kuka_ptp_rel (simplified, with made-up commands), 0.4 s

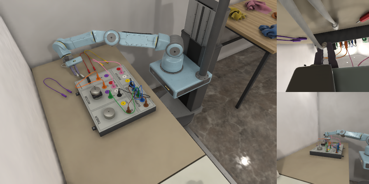R joints 34 78 39 28 -37 128 22, 692 -175 53, -9 77 -63, -99 -12 0, 10. Torso joints 428. Base. Camera 796 850 918, -32 -59 -74, -87 49 -2

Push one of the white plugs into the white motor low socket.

PTP_REL {A1 -7.98, A2 -3.13, A3 -5.79, A4 -11.54, A5 -23.47, A6 22.88, A7 -22.45}
GRIP(0.0)
